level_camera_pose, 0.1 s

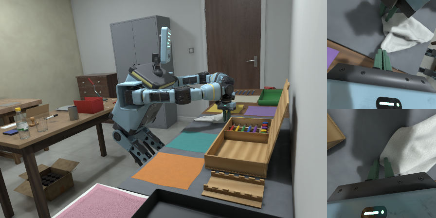R 380 481 1429, 0 100 0, -77 0 64, 16. L 409 437 1560, -22 85 -47, -96 -12 24, 2. Base. Camera 495, -2 25 97, 100 9 0
R595620607500600500423500564016 L602609640478585453404488524002 B500500500

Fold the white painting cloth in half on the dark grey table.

R595621607500600500423500564013 L602609640478586453404488524000
